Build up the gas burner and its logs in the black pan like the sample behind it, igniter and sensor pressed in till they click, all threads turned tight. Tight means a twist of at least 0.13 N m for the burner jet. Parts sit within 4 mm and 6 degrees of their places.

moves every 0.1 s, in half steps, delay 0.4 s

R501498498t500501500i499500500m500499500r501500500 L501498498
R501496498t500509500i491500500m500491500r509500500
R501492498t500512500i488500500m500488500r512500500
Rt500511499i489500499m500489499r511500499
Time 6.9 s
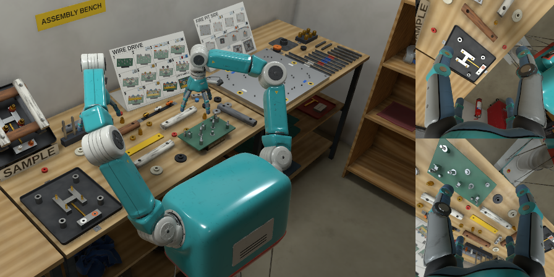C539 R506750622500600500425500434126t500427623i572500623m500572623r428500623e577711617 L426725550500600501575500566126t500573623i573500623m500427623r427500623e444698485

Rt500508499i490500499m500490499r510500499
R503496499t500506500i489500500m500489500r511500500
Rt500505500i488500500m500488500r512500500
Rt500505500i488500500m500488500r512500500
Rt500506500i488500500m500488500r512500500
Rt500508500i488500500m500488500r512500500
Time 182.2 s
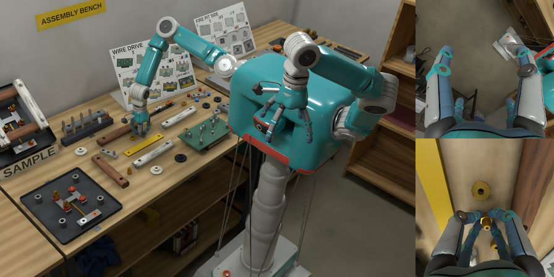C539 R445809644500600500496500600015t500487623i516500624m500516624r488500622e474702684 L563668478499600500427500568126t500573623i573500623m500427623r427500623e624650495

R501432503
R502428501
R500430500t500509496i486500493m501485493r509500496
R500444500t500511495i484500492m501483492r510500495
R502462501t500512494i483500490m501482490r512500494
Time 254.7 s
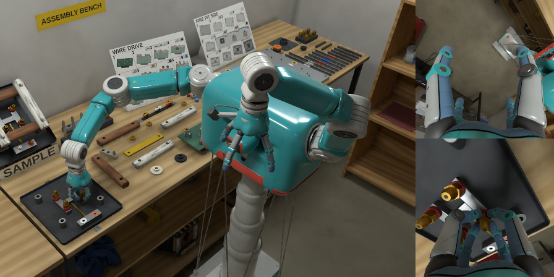C539 R405800534500600500578499437019t500483622i516500624m500516623r484500623e432726599 L536668449499600500427499568126t500573623i573500623m500427623r427500623e597650467

hold
R502488501
R502468501m500500501
R500446511
R499434532500496500500
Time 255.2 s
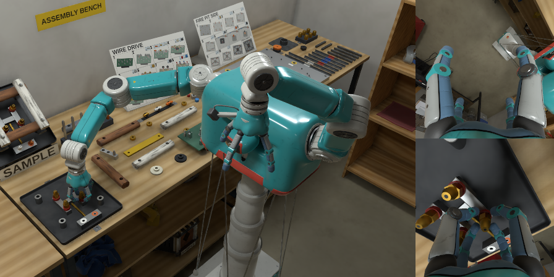C539 R405801534500600500578500437031t500478623i523500623m500522622r478500623e432726598 L536668449499600500427499568126t500573623i573500623m500427623r427500623e597650467

R496436564500490500500
R495450596500482500500
R492464617500480500500
R493474621500478500500
R494478624501478498500
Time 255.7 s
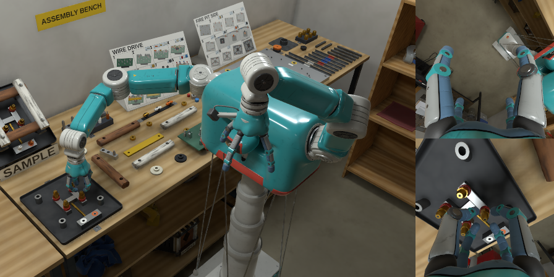C539 R405789539500600500579500439031t500478623i522500623m500523623r478500623e431721603 L536668449499600500427499568126t500573623i573500623m500427623r427500623e597650467

R492480623501478498500
R491482625500478500500
R494482624500478500500
R493482626501478498500
R491482625501478498500
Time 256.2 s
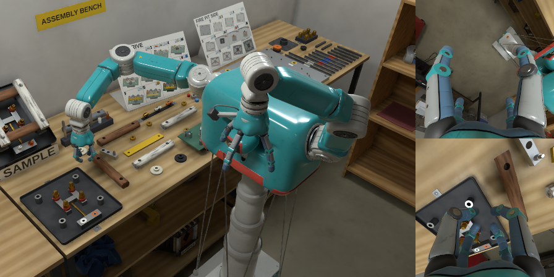C539 R402781571500600500590500456031t500478623i522500623m500522623r478500623e434710631 L536668449499600500427499568126t500573623i573500623m500427623r427500623e597650467

R491482625500478500500
R492482623500478500500
R492482623500478500500
R492482623500478500500
R493484619500478500500
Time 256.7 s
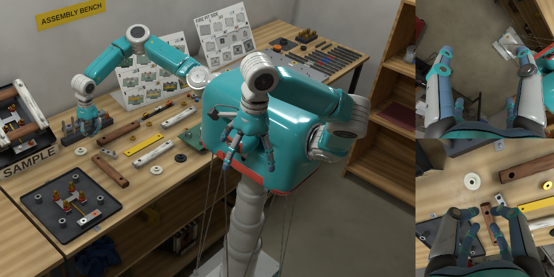C539 R400777605500600500597500476031t500478623i522500623m500522623r478500623e446699652 L536668449499600500427499568126t500573623i573500623m500427623r427500623e597650467

R493484611502480501500
R493486595502484501500
R496490568500488500500
R498494539500492500500
R499496517
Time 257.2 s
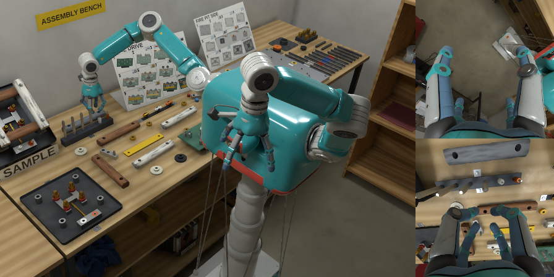C539 R398773639500600499600500496031t500478623i522500623m500522623r478500623e458688662 L536668449499600500427500568126t500573623i573500623m500427623r427500623e597650467

hold
hold
hold
hold
hold
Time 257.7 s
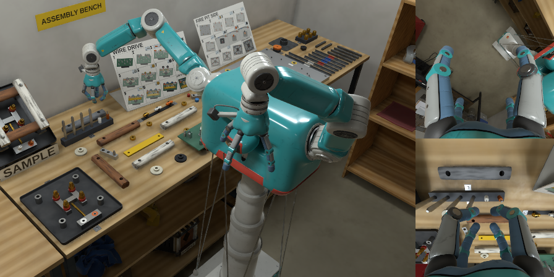C539 R396771652500600500600501503031t500478623i522500623m500522623r478500623e461686663 L536668449499600500427499568126t500573623i573500623m500427623r427500623e597650467

R501498498
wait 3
B507500500
B521500500
R497500497501500498500 B534500501
B545500501
B553500501
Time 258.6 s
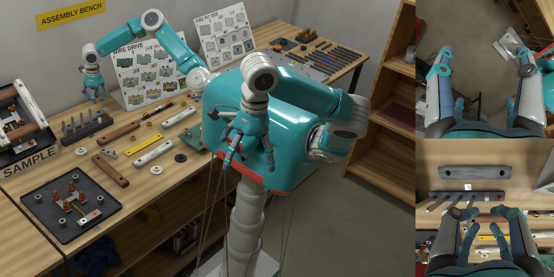C539 R396771652500600500600500504031t500478623i522500623m500522623r478500623e461686663 L536668449499600500427499568126t500573623i573500623m500427623r427500623e597650467

B556500502
B553500502
B546500502
B535500502
B521500501
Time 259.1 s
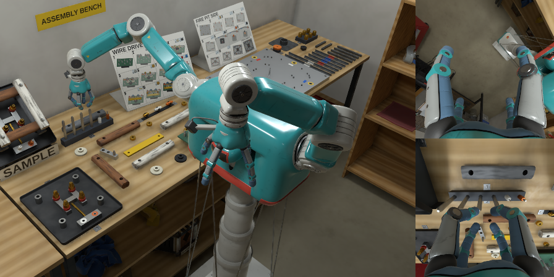C539 R383771637500600500600500504031t500478623i522500623m500522623r478500623e447686648 L522668434499600500427499568126t500573623i573500623m500427623r427500623e584650452

hold
hold
hold
hold
hold
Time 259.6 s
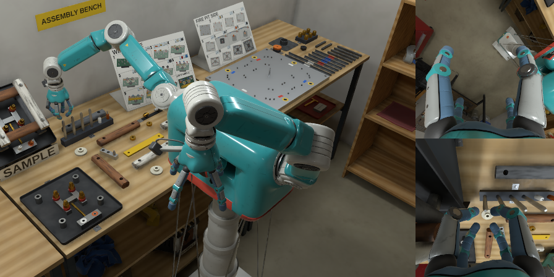C539 R367772620501600500600499504031t500478623i522500623m500522623r478500623e432686632 L507669418500600500426500568126t500573623i573500623m500427623r427500623e570650436

hold
hold
hold
hold
R500516500m500499499
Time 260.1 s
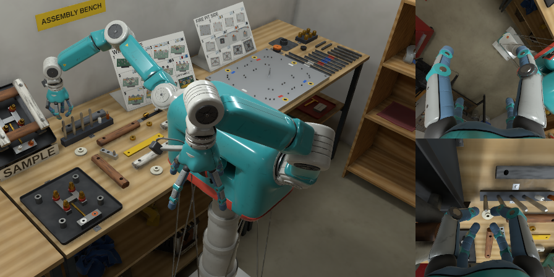C539 R367772620500600500600500504031t500478623i522500623m500522623r478500623e432686632 L507668418499600500426500568126t500573623i573500623m500427623r427500623e569650436

R502538501t500501500i499500501m500499500
R502560501500502500500i499500500m500499500
R502572501
R500564500
R500548500
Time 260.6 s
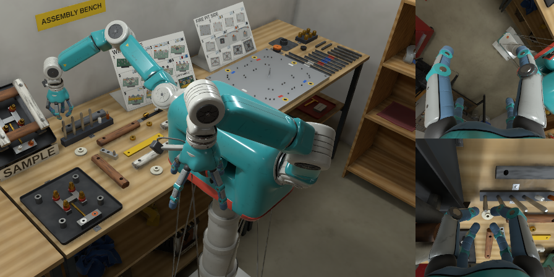C539 R368773620500600500600500504031t500478623i522500623m500522623r478500623e431687632 L508668418499600500426499568126t500573623i573500623m500427623r427500623e569650436

R502534501
R502524501
R502512501
hold
hold
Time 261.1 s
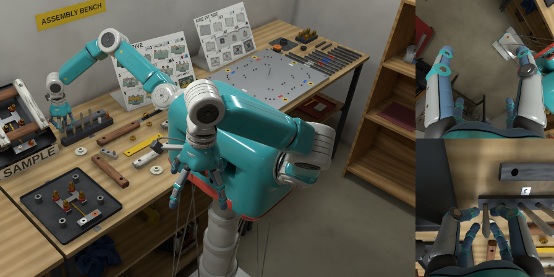C539 R368790620500600500600500503029t500479623i521500623m500521623r478500623e426694630 L508668418499600500426499568126t500573623i573500623m500427623r427500623e569650436

hold
hold
Rt500505500i496500500m500496500r503500500
Rm500495500r504500500
Rt500505500i495500500m500495500r504500500
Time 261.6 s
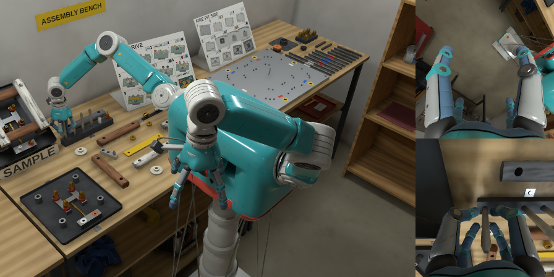C539 R368793620500600500600500503029t500479623i521500623m500521623r478500623e424695629 L508668419499600500426499568126t500573623i573500623m500427623r427500623e569650436

Rt500505500i495500500m500494500r504500500
Rt500505500i495500500m500494500r504500500
Rt500505500i495500500m500494500r504500500
Rt500505500i495500500m500494500r505500500
Rt500505500i495500500m500494500r505500500
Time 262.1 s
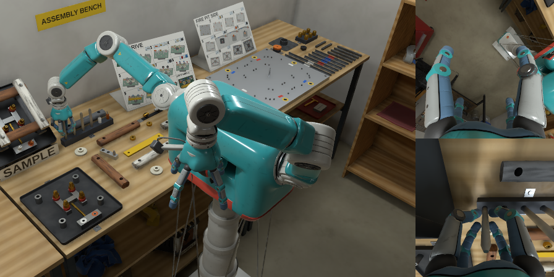C539 R368793620500600500600500503021t500484623i518500623m500517623r481500623e424695629 L508668419499600500426499568126t500573623i573500623m500427623r427500623e569650436

Rt500500499i499500499m500499499r505500500
Ri500500499r505500500
Rt500500499r505500500
Rt500506498i492500497m500491496r505500497
Rt500514493i481500490m500480489r516500490
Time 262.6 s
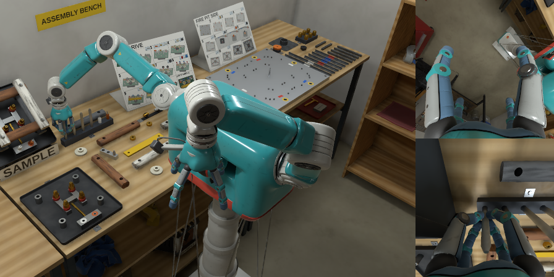C539 R368793620500600500600500503009t500490624i512500624m500512625r487500623e425695629 L508668419499600500426499568126t500573623i573500623m500427623r427500623e569650436

Rt500517490i475500485m500475485r521500485
R499494502i477500485
R500476500t500516490m500476484r521500485
R500454500i477500485
R502432501t500517489i476500484m500475483r522500484
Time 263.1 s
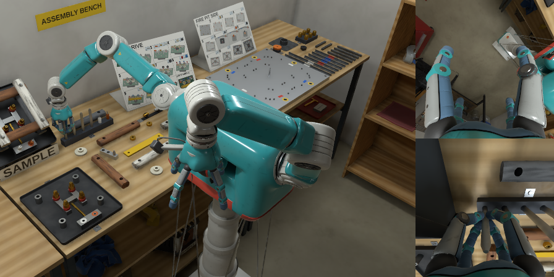C539 R368793620500600500600500503007t500490623i511500623m500510623r491500623e424695629 L508668419499600500426500568126t500573623i573500623m500427623r427500623e569650436

R502412501t500518488i475500482m500474481r523500483
R500406500t500520486i472500479m500471478r526500480
R501404498t500521485i470500477m500469476r527500478
R499396488
R500386476
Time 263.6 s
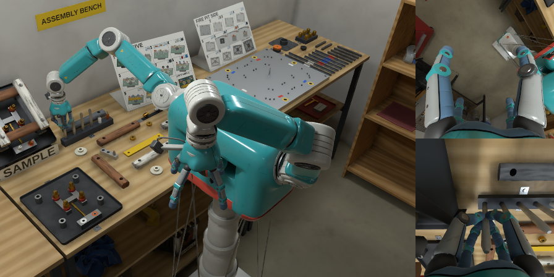C539 R368785620500600500600500503006t500491623i511500623m500510623r491500622e427691630 L508668419499600500426500568126t500573623i573500623m500427623r427500623e569650436

R499390454e513490506
R498400429
R497424407
R495444391
R496464380
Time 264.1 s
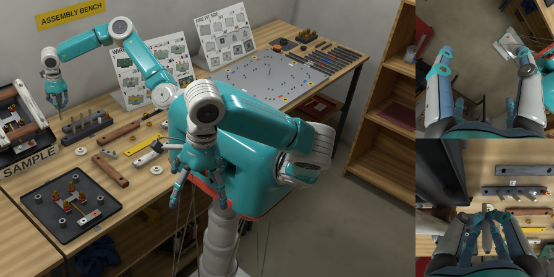C539 R368757617500600500600500503005t500491623i510500623m500510623r492500622e435682633 L508668419499600500426500568126t500573623i573500623m500427623r427500623e569650436

R496480376
R496490376
R496498376
R498508375
R498520379
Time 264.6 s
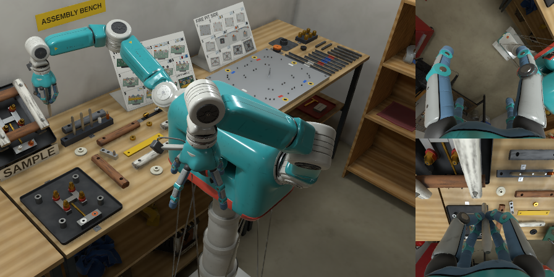C539 R367738591500600500600500503005t500491623i510500623m500510623r492500622e428687629 L508668419499600500426500568126t500573623i573500623m500427623r427500623e569650436

R497538387
R496558394497500501500
R498580414m501470477e477540444
R500596435m501470477e482540453
R500600456m501469477
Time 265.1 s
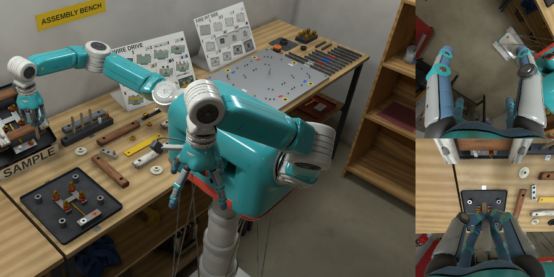C539 R366739557500600500600500503005t500491623i510500623m500510623r492500622e411701611 L508668418499600500427499568126t500573623i573500623m500427623r427500623e569650436

R500596474m501469477
R502576490m501470477
R501550498m501470477
R502522501m501470477
Rm501470477
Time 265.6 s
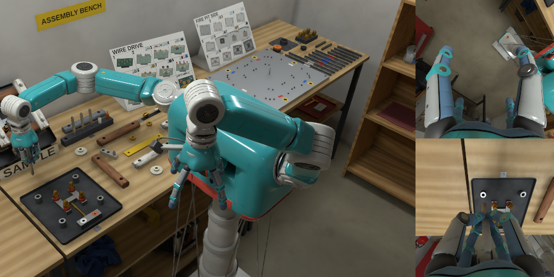C539 R365762534500600500600500503005t500491623i510500623m500510623r492500622e404713596 L508668418499600500427500568126t500573623i573500623m500427623r427500623e569650436

Rt501521486m502470476
R501496503m502470476
Rm502470476
Rt501521486m502470477
Rt501521486m502470477
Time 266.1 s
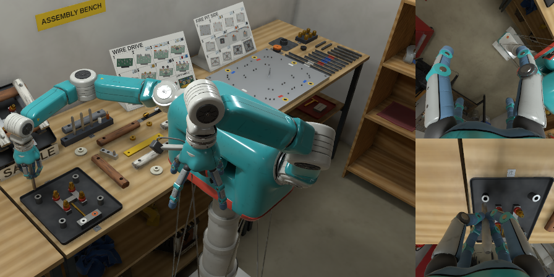C539 R365775533500600499600500503005t500491623i510500623m500510623r492500622e404718594 L508668419499600500427499568126t500573623i573500623m500427623r427500623e569650436

R501494503t501521486m502470477
Rt501521486m502470477
Rt501521486m502470477
Rt501521486m502470477
Rt501521486i470500476m502470477
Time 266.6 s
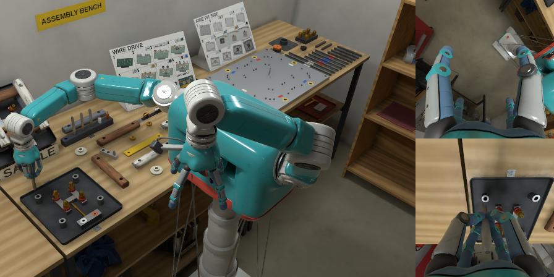C539 R365775533500600499600500503005t500491623i510500623m500509623r492500622e404718594 L508668418499600500427499568126t500573623i573500623m500427623r427500623e569650436

R502506501503500499500t501521486m502470477
R504520500504500500500t501521486m502470477
R505532498506500501500t501521486m502470477
R505536498506500501500t501521486m502470477
R503532499504500500500t501521486m502470477
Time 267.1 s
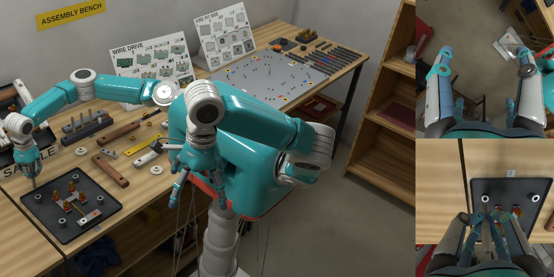C539 R365775533500600499600500503005t500491623i510500623m500509623r492500622e404718594 L508668418499600500427500568126t500573623i573500623m500427623r427500623e569650436

R502522501t501521486m502470477
R502514501t501521486m502470477
R502512501t501521486m502470477
R502516501t501521486m502470477
R502524501t501521486m502470477
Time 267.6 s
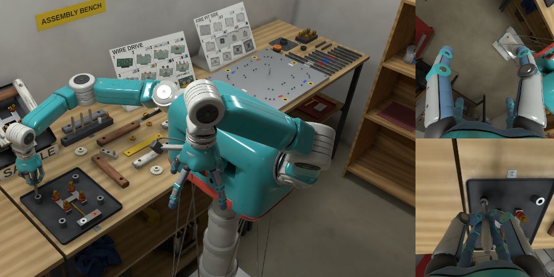C539 R365784532501600504600499503005t500491623i510500623m500509623r492500622e404722591 L508668418499600500427500568126t500573623i573500623m500427623r427500623e569650436

R501526503t501521486m502470477
R501520503t501521486m503470477
R502510501t501521486m503470477
R502502501t501521486m503470477
Rt501521486m503470477
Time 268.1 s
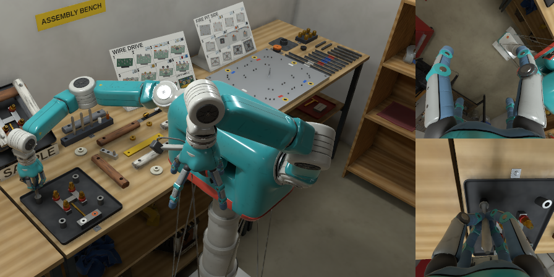C539 R365789532501600504600499503005t500491623i510500623m500509623r492500622e404725591 L508668418499600500427499568126t500573623i573500623m500427623r427500623e569650436

Rt501521486m503470477
Rt501521486m503470477
Rt500511494i483500490m502483491r515500491
Rt500501500i499500500m500499500r501500500
Rt500499500i501500500m500501500r499500500
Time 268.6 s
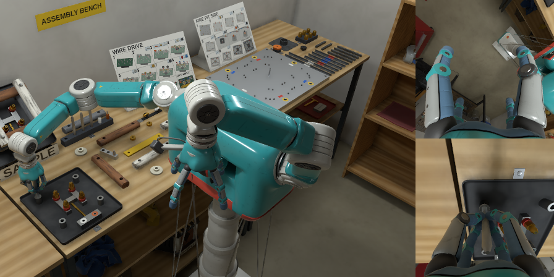C539 R365792532500600504600500503005t500491623i510500623m500509623r492500622e404726590 L508668419499600500427499568126t500573623i573500623m500427623r427500623e569650436

Rt500497500i502500500m500502500r498500500
Rt500497499i503500499m500503499r497500499
Rt500492499i508500499m500508499r492500499
Rt500491500i509500500m500510499r490500500
Ri506500500m500507500r492500501
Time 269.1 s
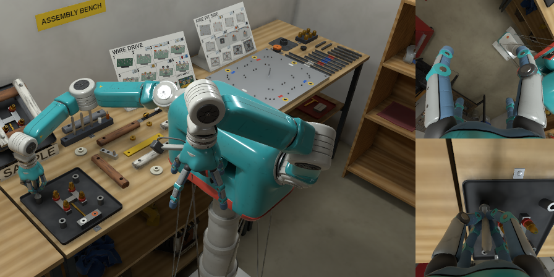C539 R365792532500600504600500503009t500489624i512500623m500511624r490500623e404726590 L508668419499600500427499568126t500573623i573500623m500427623r427500623e569650436

hold
Ri501500500
R500486500
R500466500
R502442501r499500500
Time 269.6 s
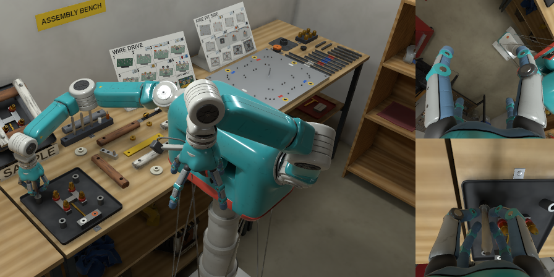C539 R365793532500600504600499503027t500480623i520500623m500520623r481500622e404727590 L508668418499600500427499568126t500573623i573500623m500427623r427500623e569650436

R502420501
R500406504
R500394509
R504392526
R506394551498500499500
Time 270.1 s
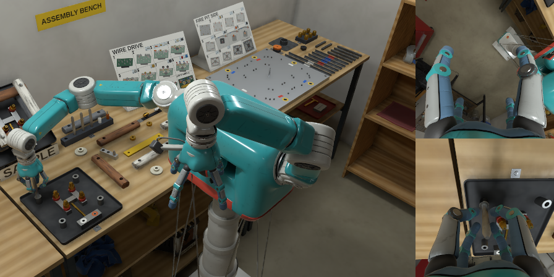C539 R365786532501600504600499503029t500479623i521500623m500521623r479500623e404723591 L508668418499600500427500568126t500573623i573500623m500427623r427500623e569650436

R508408580
R512428601 L503496503
R515452616
R514470622498500499500
R514482626
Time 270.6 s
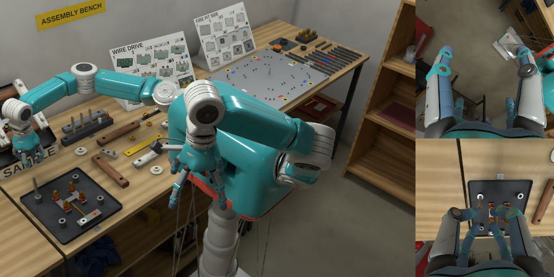C539 R366759538500600504600500503029t500479623i521500623m500521623r479500623e405711598 L508668418499600500427499568126t500573623i573500623m500427623r427500623e569650436

R514490626
R514496626498500499500
R515498625
R514502626e568448534
R513510626499500502500
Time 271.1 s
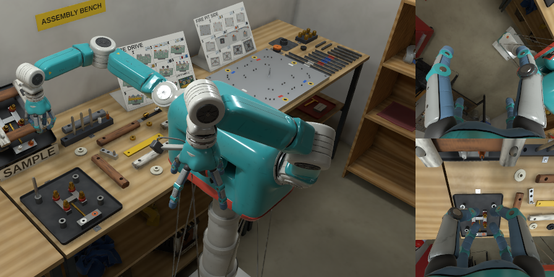C539 R369747570500600503600500503029t500479623i521500623m500521623r479500623e418696622 L508668419499600500427500568126t500573623i573500623m500427623r427500623e569650436

R513524619497500501500
R514542618
R511562599
R507578573
R505576544500498500500
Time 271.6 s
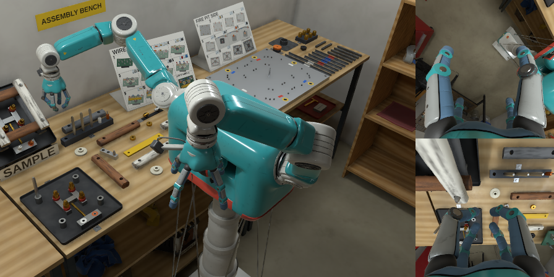C539 R373748604500600501600500503029t500479623i521500623m500521623r479500623e438680633 L508668419499600500427499568126t500573623i573500623m500427623r427500623e569650436

R504558521
R502536505
hold
R502500501
hold
